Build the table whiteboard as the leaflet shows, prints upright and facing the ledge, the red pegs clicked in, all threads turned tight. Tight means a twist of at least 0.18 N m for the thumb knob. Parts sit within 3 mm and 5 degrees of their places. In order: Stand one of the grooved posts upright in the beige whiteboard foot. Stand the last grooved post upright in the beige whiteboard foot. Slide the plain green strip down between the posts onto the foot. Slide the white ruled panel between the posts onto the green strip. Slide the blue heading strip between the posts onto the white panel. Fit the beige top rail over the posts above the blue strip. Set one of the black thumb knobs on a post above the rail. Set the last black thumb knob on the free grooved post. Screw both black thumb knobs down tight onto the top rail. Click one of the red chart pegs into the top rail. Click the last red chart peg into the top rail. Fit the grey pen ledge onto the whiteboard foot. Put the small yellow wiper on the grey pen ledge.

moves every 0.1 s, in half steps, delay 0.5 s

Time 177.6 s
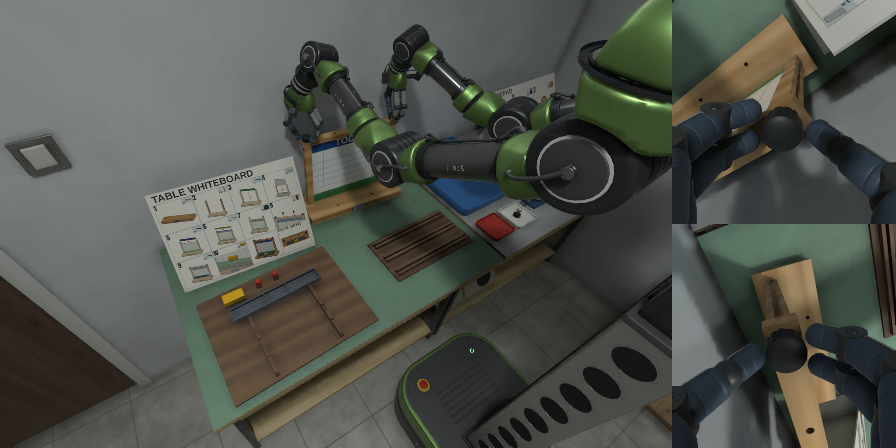C547 R547642506503600492534491406028t500478644i512523646m488524646e614611441 L477642471509600498403509521031t500524645i512476646m488476646e535610399

hold
R502492499 L503490498
R504482500t500495500i500505500m500505500 L504480495t500497500i500503500m500503500
R511466503498502501500t500487500i500513500m500513500 L503468482501498502500t500496499m500502500
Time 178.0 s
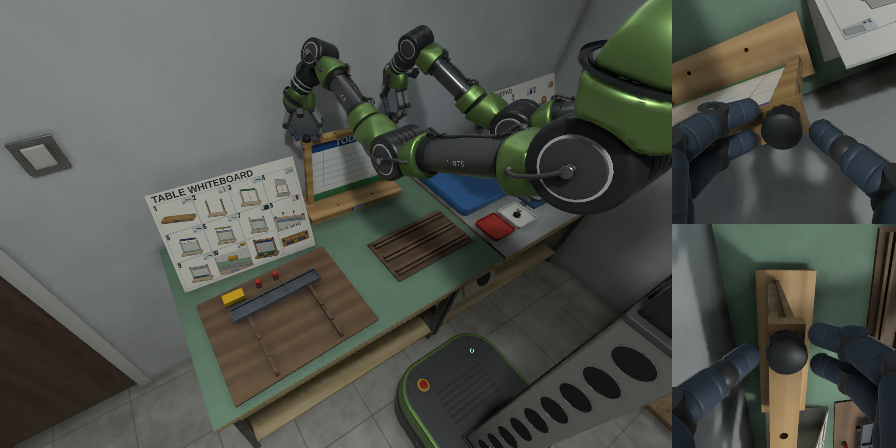C547 R547642507505600493554491416033t500474645i512524646m488525646e616613441 L477642471509600500400509499034t500526645i512475646m488475646e535607401

R522452505496502505500 L502464461499496503500t500486496i500510498m500510498
R543444513494506509500 L496482432500496504500t500497499i500502500m500501500
R565442522489510513500 L490504410499496505500t500489497i500509498m500508498
R583442529487512517500 L480538395499496505500t500506502i500497501m500497501
R594444532485514521500 L472560393499496505500
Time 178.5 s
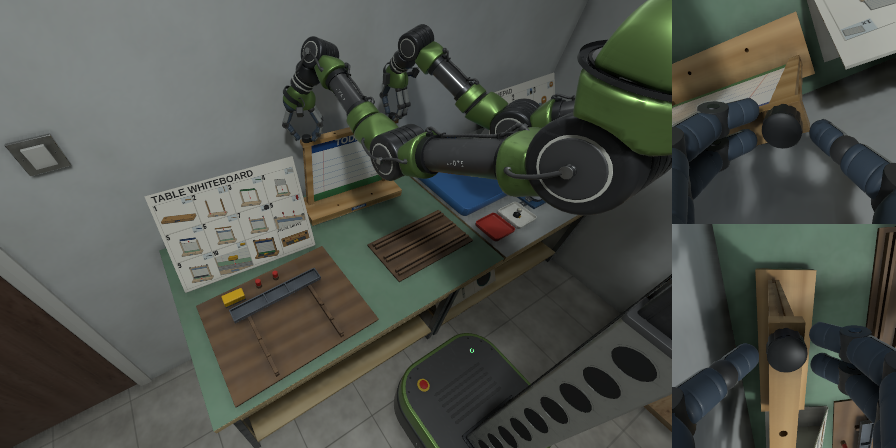C547 R547641507505600493554491416035t500473645i512526647m488526646e615613441 L477641471509600500400509499033t500526645i512475646m488475646e535607401

R595446533485514521500 L465578397
R591448531485512518500 L462586399499498503500m500498501
R574458525488510514500 L460588400499498503500
R554470519490508511500 L462588399500500504500i500499500
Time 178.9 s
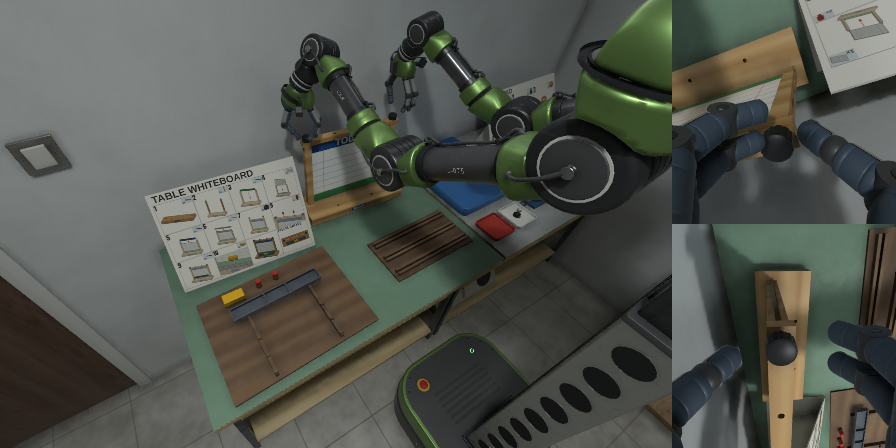C547 R552633508500599490552491415058t500462645i512537646m488537646e618612444 L476637463507600500400507497019t500517643i512482646m488480645e536613396

R531482509 L464586398
L463584396
L461580393499500503500
L460576391499502503500
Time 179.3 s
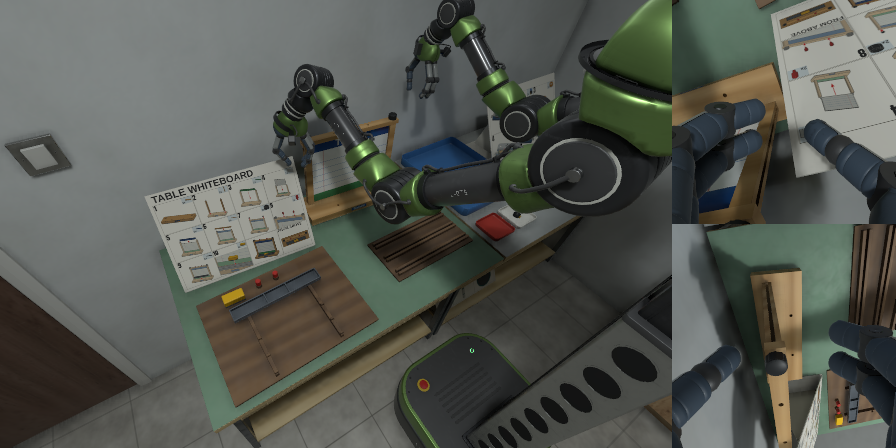C547 R567624514488598482546489412059t500462645i512538646m488538646e627614451 L471649445505600500400505496027t500523645i512479646m488478646e537626384

L457574391
L453574393499502503500
L450574395499502503500
L447574397500502504500
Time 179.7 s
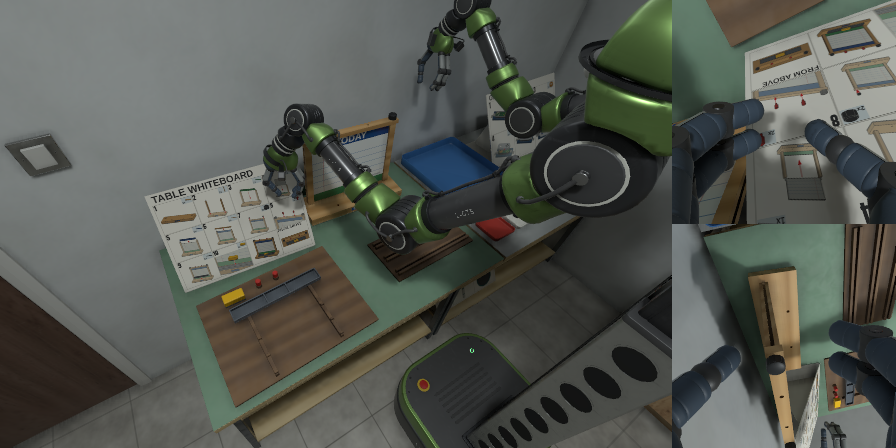C547 R574620516482596478544488411059t500462645i512538646m488538646e631614454 L464664429503600500400503496028t500523645i512478646m488478647e539635372

L447572401
L449568409499504503500
L458554427
L469538446
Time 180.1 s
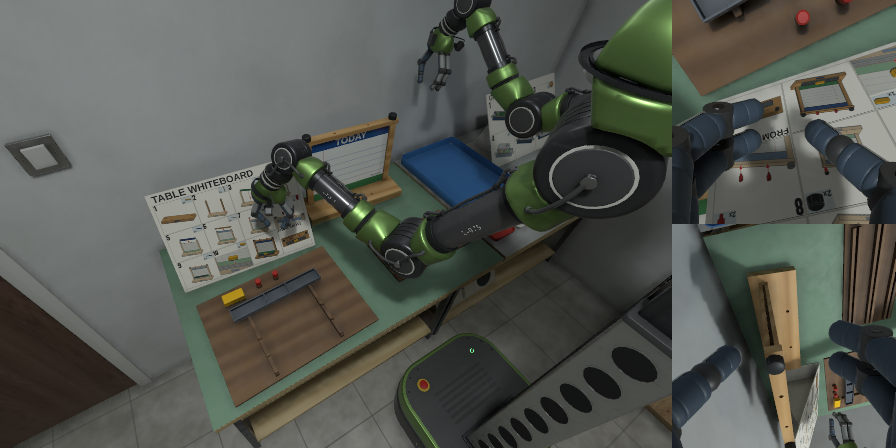C547 R574620516482596478544488411059t500462645i512538646m488538646e631614454 L457677411502600500400502496028t500523645i512478646m488478647e541641361

L484520470501500502500
hold
hold
L502498499
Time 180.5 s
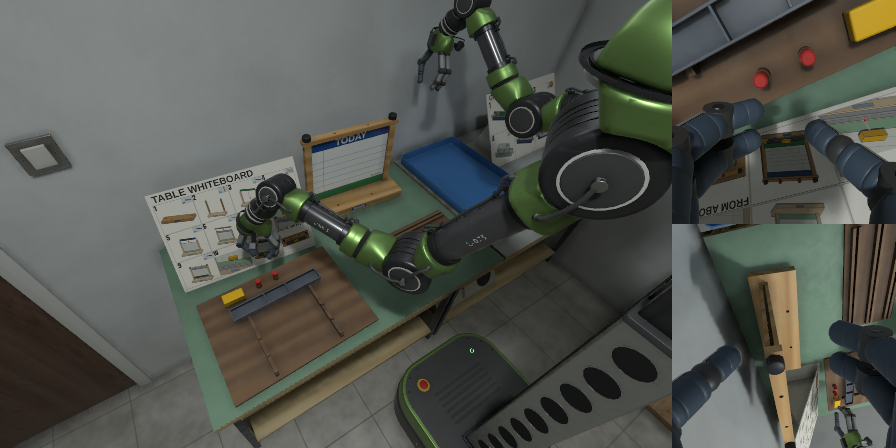C547 R574620516482596478544488411059t500462645i512538646m488538646e631614454 L447689394501600500400501498028t500523645i512478646m488478647e541643353

L502498499
hold
L502506499
L502520499
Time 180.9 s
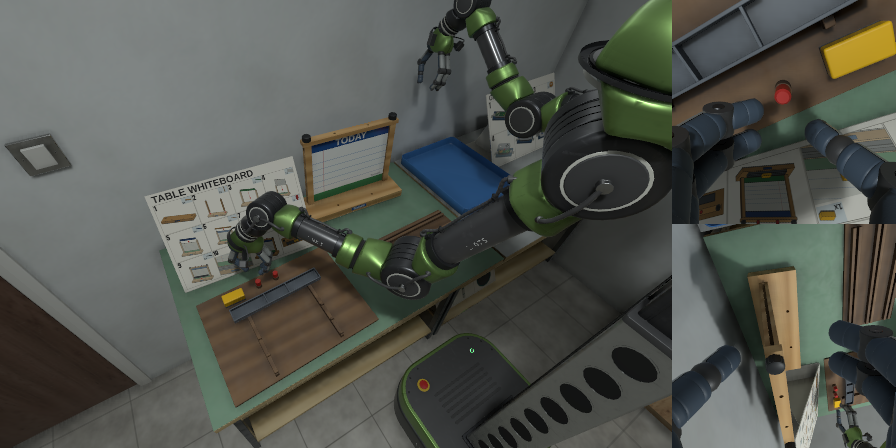C547 R573620516483596478544488411059t500462645i512538646m488538646e631614454 L443694387500600500400500499028t500523645i512478646m488478647e539643351

L502538499
L502552499
L502556499
L502552499
L503542498
